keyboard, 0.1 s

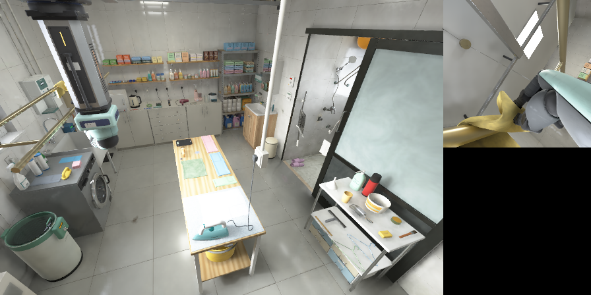R -1246 440 1559, -83 -49 25, 49 -45 75, 0, tips 6 40 123, 21 49 125, 5 45 63, -12 43 56, -28 40 51. Base. Camera 2216, 0 55 84, 100 0 0

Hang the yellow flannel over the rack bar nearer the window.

> a2 f4 s2 k1 j3 thumb 0 1 -1 index -1 -1 -1
